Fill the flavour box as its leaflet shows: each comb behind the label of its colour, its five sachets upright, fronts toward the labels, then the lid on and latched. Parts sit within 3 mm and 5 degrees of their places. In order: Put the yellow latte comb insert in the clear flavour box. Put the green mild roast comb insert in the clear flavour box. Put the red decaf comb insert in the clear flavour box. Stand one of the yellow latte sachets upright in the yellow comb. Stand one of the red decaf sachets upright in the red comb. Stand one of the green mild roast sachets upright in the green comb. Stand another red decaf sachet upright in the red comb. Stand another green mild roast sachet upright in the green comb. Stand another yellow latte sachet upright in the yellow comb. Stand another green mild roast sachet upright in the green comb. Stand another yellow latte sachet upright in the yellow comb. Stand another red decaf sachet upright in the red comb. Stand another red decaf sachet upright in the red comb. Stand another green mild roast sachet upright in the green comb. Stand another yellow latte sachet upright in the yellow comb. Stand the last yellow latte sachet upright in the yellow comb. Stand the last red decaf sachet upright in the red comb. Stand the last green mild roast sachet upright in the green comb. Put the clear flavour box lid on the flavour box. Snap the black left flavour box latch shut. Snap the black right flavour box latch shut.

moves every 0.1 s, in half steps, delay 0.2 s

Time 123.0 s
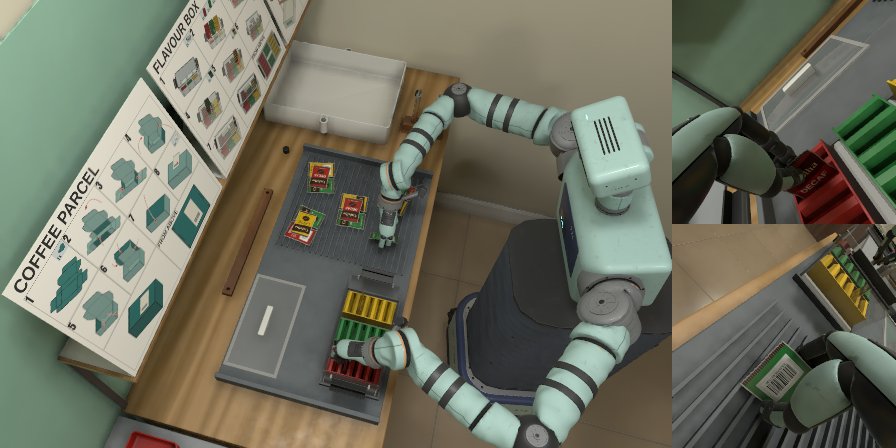C558 R547828445504599515475516404022t513523604i518557605m503559605e593769518 L518811354492600503598508483000t513468604i518457606m504455605e602762301

Rt500496501i500503500m500502500
Rt500501501i500498500m500498500 Lt501494498i500504498
R503496501494500502500t500503500i500495500m500495500 L504498499t500498500i500501500m500501500
R503494501489500504500t500505500i500495500 L504498499503502501500t500501500i500499500m500499500
R503492503487500505500t500505500i500495500m500495500 Lt500501500i500499500m500498500
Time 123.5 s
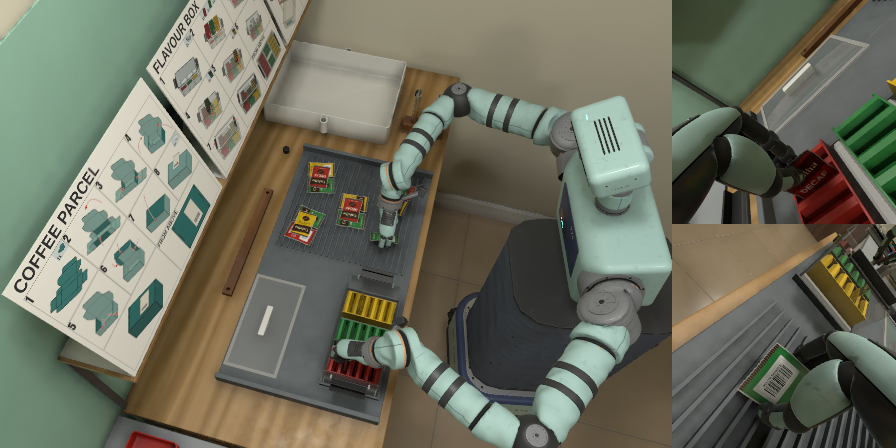C558 R547828444504599514475514404023t513522605i518557605m503558605e594769518 L518811354492600503598508483000t513468604i518456606m504455605e602762301

R503492503486500503500t500504500i500495500m500495500 Lt500502500i500497500m500498500
R501494504486500503500t500504500i500495500m500495500 Lt500502500i500496500m500497500
R501494504486500503500t500504500i500495500m500495500 L502494499t500503500i500492501m500497500
Rt499504500i500495500m500495500 L502484499i500492501
Rt499504500i500495500m500495500 L503472501t500501500i500494500m500498500
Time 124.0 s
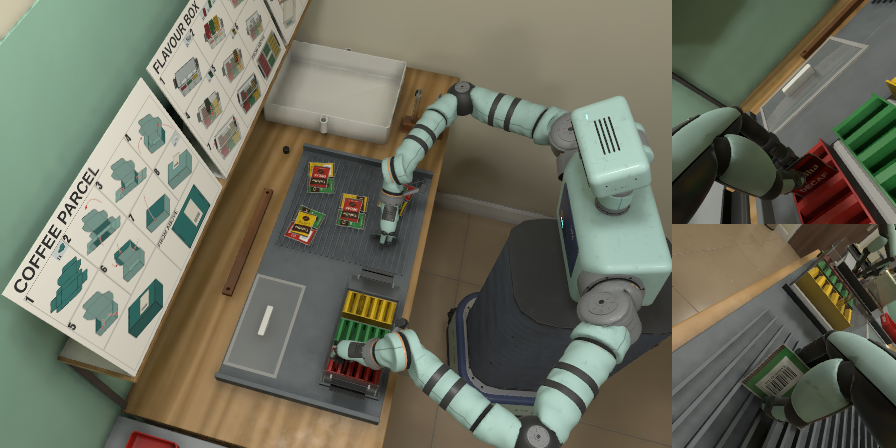C558 R547827445501600502475502403010t513527605i518550605m503551605e597771522 L518811354492600504598509482004t512471605i517456606m504453605e602763301

Rt500505500i500495500m500495500 L503458501t500499500i500493500
Rt500505500i500495500m500495500 L503448501i500494500m500499500
Rt500503499i500498499m500499499 L501442502i501494500
Rt501508496i499494497m501498498 L503442501i501496500
Rt502514494i499490495m501497497 L503462501i501496499
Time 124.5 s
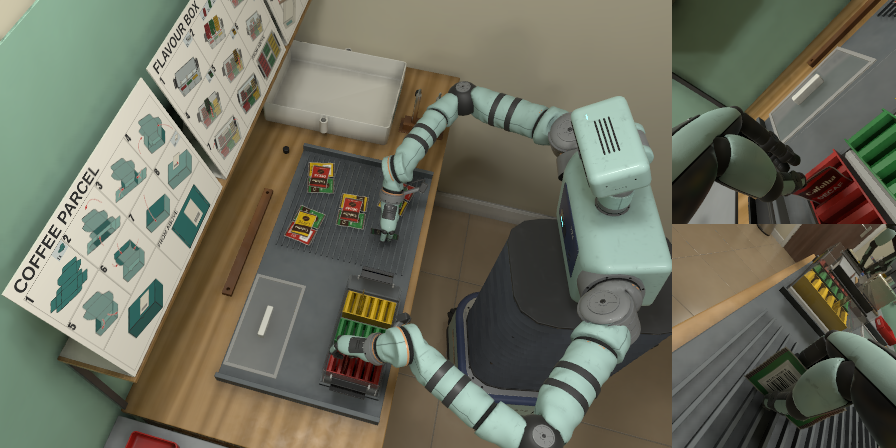C558 R547826445500600500475500403001t513531605i518545606m503545606e598772523 L518802354492600504598509482008t512472605i517452607m503450605e602759300

Rt502517493i499492495m501495498
Rt503519493i500493496m500495498
Li500500499
R504490499499498503500t502516494i500490495m500494497 L507492506504502499500t500502500i500499499m500498500
R507450489498488507500 L526468535526514495500t500507500i500495499m500493500
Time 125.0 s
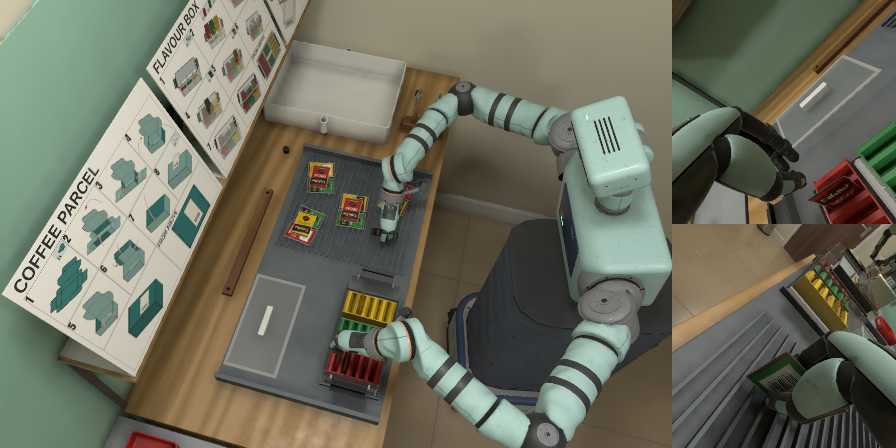C558 R547827445500600500475500403000t512534604i518544605m504545605e598772523 L518796354492600504598509482010t512472605i518448606m503450605e602756300

R509410478499476513500 L548444565550526490500
R515402460500458523500 L557434577560532488500
R518412446499442530500 L557434579563532487500
R518418440497434533500 L556436582563532485500
R517420438498434535500e471478457 L555438584563534485500
